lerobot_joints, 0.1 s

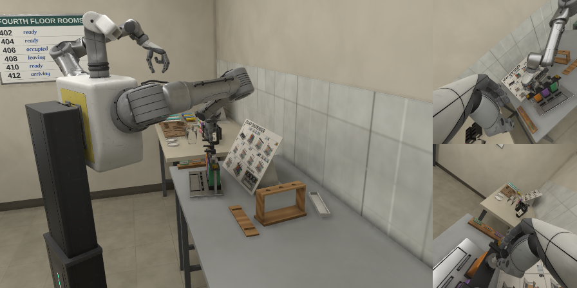R joints 94 18 -102 83 69 -30 43, 667 190 1059, 2 -1 -100, 53 85 1, 15, tips 16 33 134, 26 64 135, 6 65 135, -11 46 61. L joints 81 104 -51 113 118 -72 1, 532 418 1406, 0 0 -100, -82 57 0, 33, tips 14 -26 134, 25 -75 136, 7 -75 135, -11 -44 71. Torso joints 862. Base. Camera -400 -1092 1550, 62 72 -30, 75 -66 -3
{"right_j1.pos": 94.5, "right_j2.pos": 18.1, "right_j3.pos": -101.8, "right_j4.pos": 83.1, "right_j5.pos": 69.1, "right_j6.pos": -30.1, "right_j7.pos": 43.3, "right_grip.pos": 14, "right_thumb_x.pos": 15.7, "right_thumb_y.pos": 33.0, "right_thumb_z.pos": 133.7, "right_index_x.pos": 26.1, "right_index_y.pos": 63.6, "right_index_z.pos": 134.9, "right_middle_x.pos": 6.5, "right_middle_y.pos": 64.5, "right_middle_z.pos": 134.6, "right_ring_x.pos": -10.8, "right_ring_y.pos": 46.4, "right_ring_z.pos": 60.6, "left_j1.pos": 81.2, "left_j2.pos": 103.6, "left_j3.pos": -50.8, "left_j4.pos": 112.8, "left_j5.pos": 117.7, "left_j6.pos": -71.7, "left_j7.pos": 0.6, "left_grip.pos": 32, "left_thumb_x.pos": 14.5, "left_thumb_y.pos": -25.8, "left_thumb_z.pos": 134.1, "left_index_x.pos": 25.3, "left_index_y.pos": -75.3, "left_index_z.pos": 135.7, "left_middle_x.pos": 6.8, "left_middle_y.pos": -75.3, "left_middle_z.pos": 135.2, "left_ring_x.pos": -10.6, "left_ring_y.pos": -43.5, "left_ring_z.pos": 70.9, "t1.pos": 862.4, "forward.pos": 0.0, "left.pos": 0.0, "turn_left.pos": 0.0}

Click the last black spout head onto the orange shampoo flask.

{"right_j1.pos": 93.6, "right_j2.pos": 18.0, "right_j3.pos": -101.8, "right_j4.pos": 83.3, "right_j5.pos": 66.5, "right_j6.pos": -30.0, "right_j7.pos": 44.8, "right_grip.pos": 1, "right_thumb_x.pos": 16.2, "right_thumb_y.pos": 59.1, "right_thumb_z.pos": 123.8, "right_index_x.pos": 23.6, "right_index_y.pos": 51.5, "right_index_z.pos": 130.1, "right_middle_x.pos": 5.7, "right_middle_y.pos": 53.5, "right_middle_z.pos": 129.6, "right_ring_x.pos": -10.7, "right_ring_y.pos": 45.8, "right_ring_z.pos": 60.9, "left_j1.pos": 81.1, "left_j2.pos": 103.5, "left_j3.pos": -50.9, "left_j4.pos": 112.7, "left_j5.pos": 117.7, "left_j6.pos": -71.7, "left_j7.pos": 0.6, "left_grip.pos": 32, "left_thumb_x.pos": 14.7, "left_thumb_y.pos": -25.2, "left_thumb_z.pos": 133.9, "left_index_x.pos": 25.4, "left_index_y.pos": -75.6, "left_index_z.pos": 135.4, "left_middle_x.pos": 6.8, "left_middle_y.pos": -76.1, "left_middle_z.pos": 135.1, "left_ring_x.pos": -10.6, "left_ring_y.pos": -43.4, "left_ring_z.pos": 70.8, "t1.pos": 862.4, "forward.pos": 0.2, "left.pos": -0.1, "turn_left.pos": 0.0}
